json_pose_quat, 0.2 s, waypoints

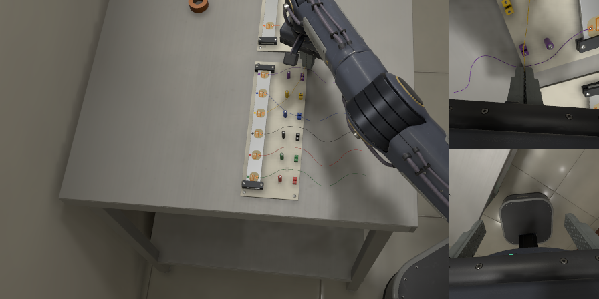R 445 -12 1065, 0 0 -100, 0 -100 0, 110. L 656 223 873, 2 -4 -100, 87 49 0, 1. Camera 98 609 1898, 41 -11 -90, -48 -87 -12
{"right": {"position": [0.445, -0.012, 1.065], "rotation": [0.001, 1.000, 0.000, -0.001], "gripper": 0.110}, "left": {"position": [0.656, 0.223, 0.873], "rotation": [0.021, 0.504, 0.863, -0.011], "gripper": 0.001}}

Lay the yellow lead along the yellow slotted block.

{"right": {"position": [0.445, -0.011, 1.065], "rotation": [0.000, 1.000, 0.000, -0.001]}, "left": {"gripper": 0.005}}
